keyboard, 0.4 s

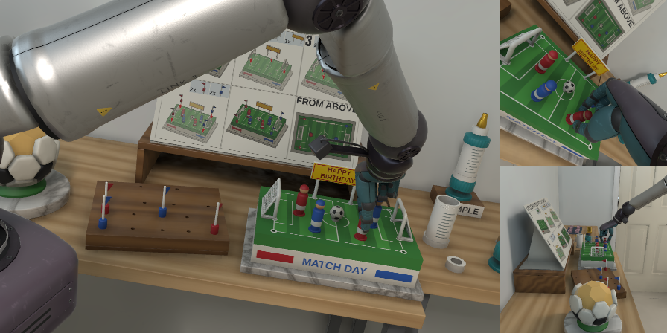R 259 431 829, 16 99 3, 6 -4 100, 7, tips 16 32 125, 16 62 126, 6 45 63, -10 43 56, -22 42 50. Camera 540, 6 40 91, 99 -15 0

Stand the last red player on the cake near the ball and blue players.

> d1 r38 z12 thumb 0 -8 -1 index -1 8 -1 middle 0 -1 4 ring 0 -3 4 little 0 -1 3
